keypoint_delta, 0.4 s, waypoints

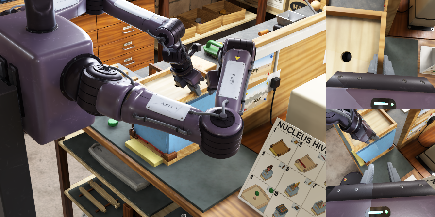R 184 779 1347, -12 76 64, 98 0 19, 35. L 131 883 1523, 39 86 34, 66 0 -75, 14. Base. Camera 1148, 1 53 85, 100 -2 0

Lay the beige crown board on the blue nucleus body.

R500500500 L501508498489501514506500494 B500500500
